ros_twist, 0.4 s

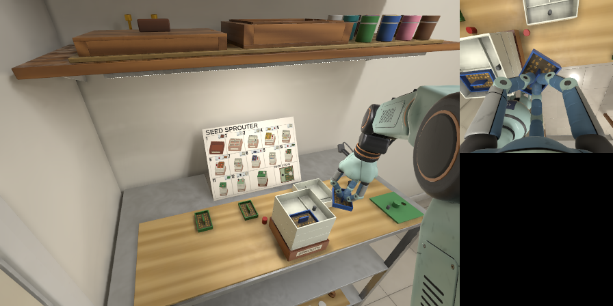R 408 -282 192, 4 4 -100, -60 -80 -6, 2, tips 0 -10 146, 7 5 145, -6 5 145. Base. Head -16 34. Camera 60 185 662, 80 -23 -56, -28 -96 0

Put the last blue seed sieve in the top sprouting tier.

twist: {linear: {x: 0.050, y: 0.178, z: 0.064}, angular: {x: 0.01, y: -0.04, z: -1.07}}
gripper: {position: 0.000}
thumb: {thumb_x: 0.000, thumb_y: 0.000, thumb_z: 0.000}
index: {index_x: 0.000, index_y: 0.000, index_z: 0.000}
middle: {middle_x: -0.003, middle_y: -0.002, middle_z: 0.001}
cmd_vel: {linear: {x: 0.000, y: 0.000}, angular: {z: 0.000}}
head: {pan: 0.00, tilt: 0.00}
